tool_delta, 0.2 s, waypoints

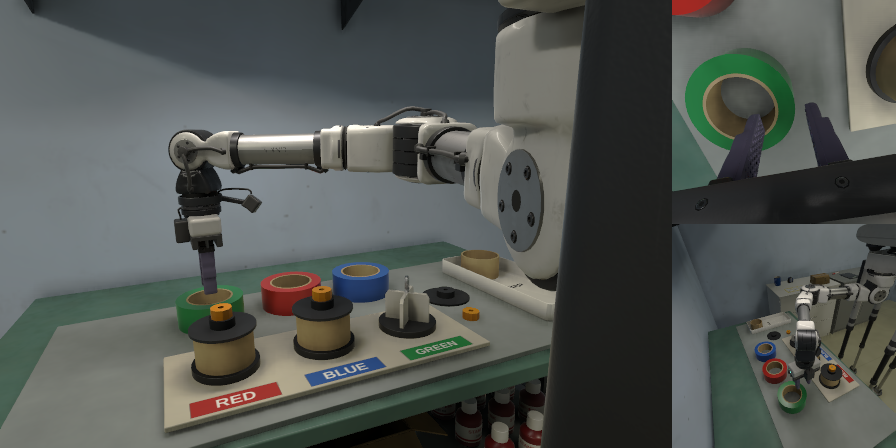R -228 239 691, 0 100 0, 38 0 -93, 40. Base. Camera 1140, -1 21 98, 100 4 0

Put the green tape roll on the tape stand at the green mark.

R503500524500500500500 B500500500
